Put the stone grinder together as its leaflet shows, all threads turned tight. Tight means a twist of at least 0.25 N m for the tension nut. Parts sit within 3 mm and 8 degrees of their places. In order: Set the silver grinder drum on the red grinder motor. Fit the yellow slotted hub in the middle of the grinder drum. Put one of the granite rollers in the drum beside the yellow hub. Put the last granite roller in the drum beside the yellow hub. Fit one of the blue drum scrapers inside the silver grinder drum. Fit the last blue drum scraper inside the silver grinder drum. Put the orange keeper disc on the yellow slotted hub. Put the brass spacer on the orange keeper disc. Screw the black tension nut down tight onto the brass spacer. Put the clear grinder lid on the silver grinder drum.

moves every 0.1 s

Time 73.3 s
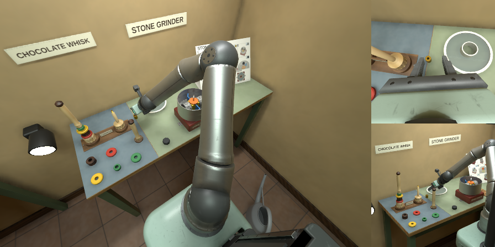C552 R429656403448570548568500574046e522555350

R483522499501493501500
R493511500
hold
R500500500
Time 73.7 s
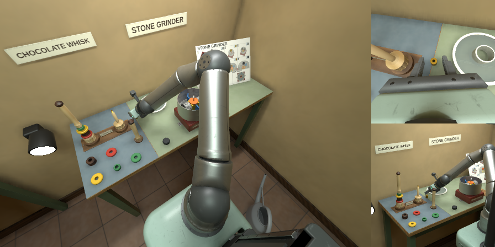C552 R424662402444570545563500578046e522562355

hold
R500502500
R499507501
R497514503
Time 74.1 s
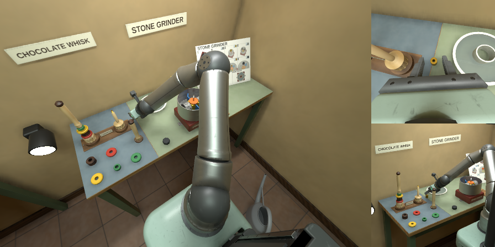C552 R424664403444570545563500578046e522563356

R496518504
R496518504
R497513503
R498508501
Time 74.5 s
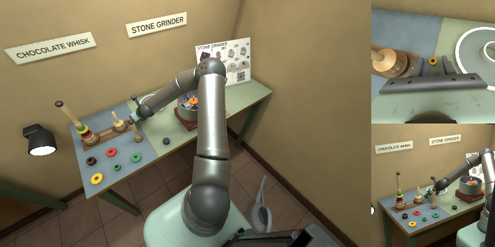C552 R422671404444570545563500578046e521570360

R499504500
hold
hold
R500500501500500500460
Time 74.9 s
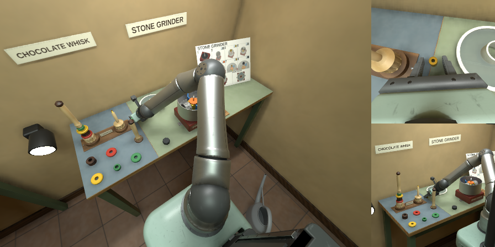C552 R422672404444570545563500578046e521572361

R500500501500500500460
R500500500500500500465
hold
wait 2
R503486500500501500500
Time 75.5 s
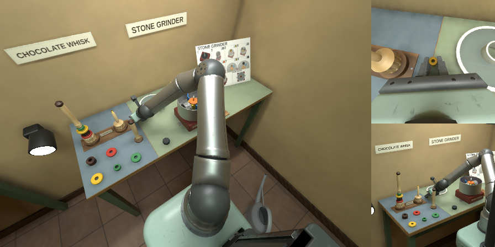C552 R422672404444570545563500578021e521572361

R507471500500503500500
R521462501500508500500e509463477
R534459502500513500500e516460471
R545460502500516500500
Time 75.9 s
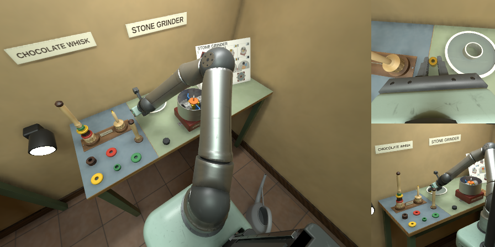C552 R431657405450569552572500570021e525557351

R550464502500518500500
R553467503500521500500
R554469502500522500500
R556471502500523499500
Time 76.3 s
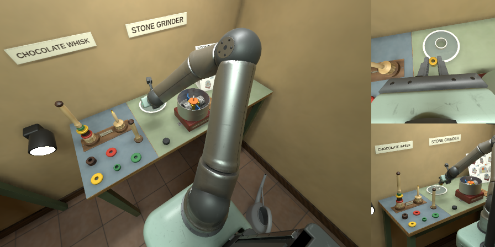C552 R454641406467569564589500545021e530540333

R558473502500523499500
R559474502500523500500
R559476501500523500500e494479459
R560477501500522500500e494483463
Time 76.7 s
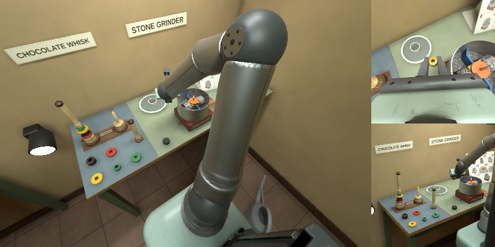C552 R480630406491569572599500512021e528528314

R560480501499520500500
R560484500499517500500
R555489500500514499500
R540499500500510499500
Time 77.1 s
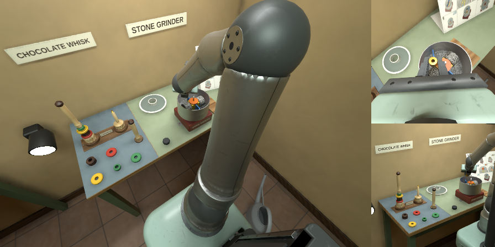C552 R505623406510570571599500486021e526523301

R524509500500506500500
R511509500
hold
hold
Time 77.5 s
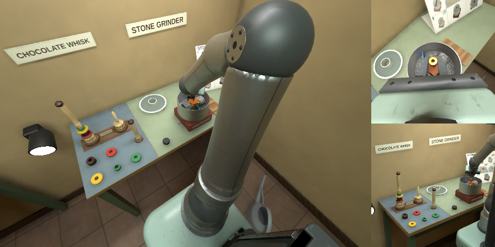C552 R512625406514570570598500480021e527523302

hold
R499501500
R499503500
R499505500
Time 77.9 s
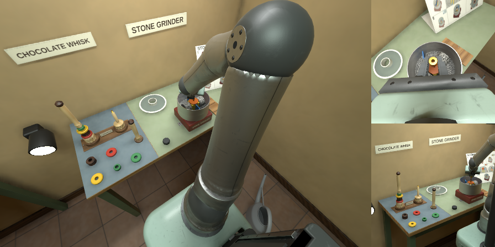C552 R512626406514570570598500481021e528524303

R500506500
R500508500
R500510500
R500515500
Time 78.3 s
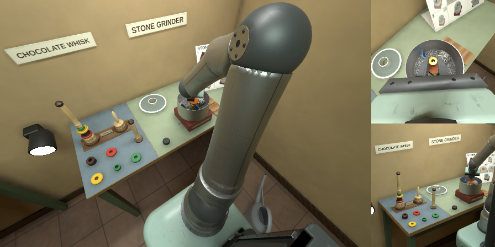C552 R512630406514570570598500481021e529525306

R500518500
R500516500e513509516
R500511499
R500505500
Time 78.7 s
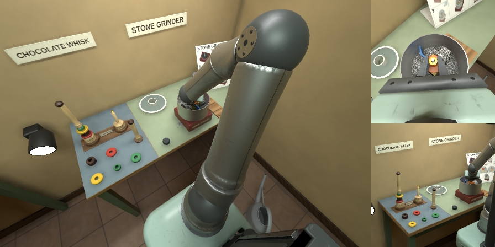C552 R512636406514570570598500481021e534528312

hold
hold
hold
R500501500500500500513
R500500500
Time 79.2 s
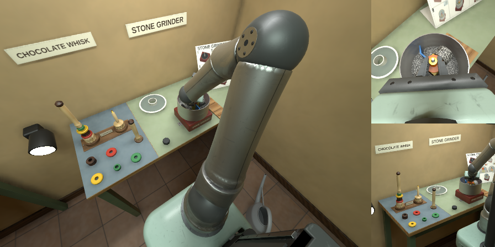C552 R512636406514570570598500481021e534528313

hold
hold
hold
hold
R500488500
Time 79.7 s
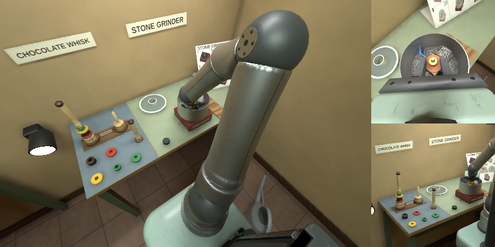C552 R512636406514570570598500481034e534528313

R500476499
R496470493499500500500
R489473487496500500503
R478488476492499501500
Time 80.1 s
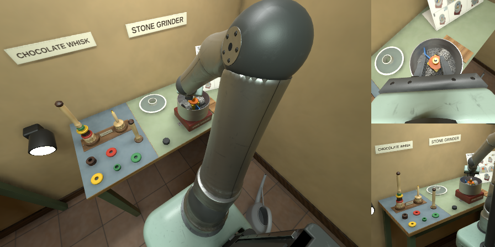C552 R508624402514572568598499481037e525523300

R471505466489499503510
R469516462486499503500
R469520461483498503506e501500501
R471522463482498503500e508502509
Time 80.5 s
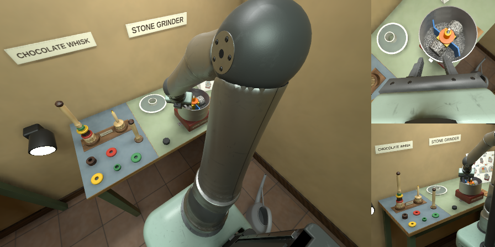C552 R495631385509586550599500483050e521521295

R473523465482498503507
R474525467482498503500
R475527468482498503505
R476530469482498503500
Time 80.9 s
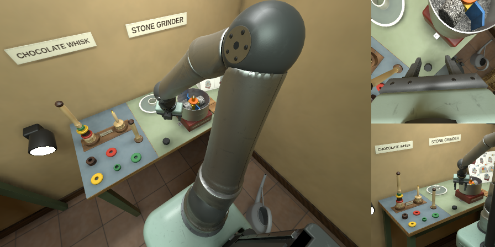C552 R483642370504597526599500487062e526524305

R477534470483499502500
R480539474484499502500
R484540478486498502500
R491535486490499501500
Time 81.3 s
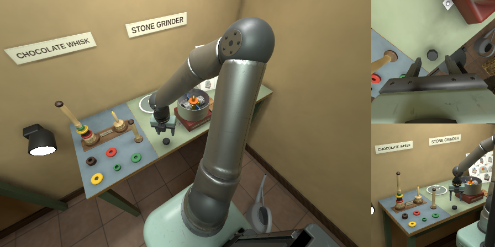C552 R475659360501600503599500489062e529534325

R495526493494499501500
R498514498
hold
hold
